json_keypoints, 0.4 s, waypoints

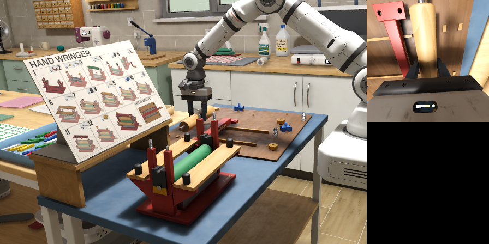R 679 22 71, -1 0 -100, 100 10 -1, 44. Base. Camera -148 1259 528, 56 -77 -30, -82 -57 -6
{"arm": {"points": [680.0, 22.5, 191.5, 647.2, 19.3, 71.7, 711.4, 25.5, 71.3]}, "base": [0.0, 0.0, 0.000]}

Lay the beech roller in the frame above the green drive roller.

{"arm": {"points": [607.0, 95.3, 290.9, 578.3, 92.6, 171.2, 632.9, 97.9, 170.6]}, "base": [0.1, 0.0, 0.000]}
